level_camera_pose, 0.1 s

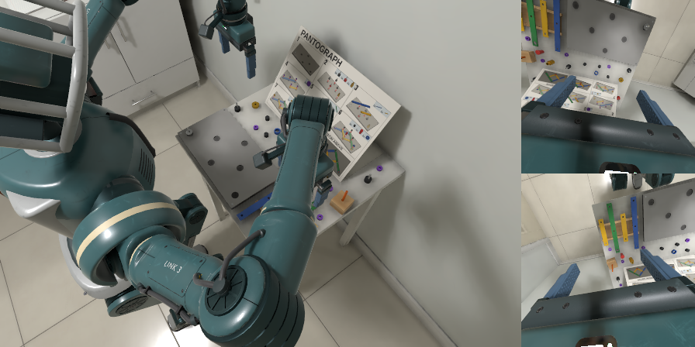R 63 606 331, 0 100 0, -58 0 81, 110. L -80 585 682, 0 100 0, -58 0 81, 110. Base. Camera 928, -3 87 50, 100 4 0
R516651333500600500442500581110 L480646420500600500442500581110 B500500500

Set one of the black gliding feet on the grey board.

R515651333500600500442500581110 B544489496
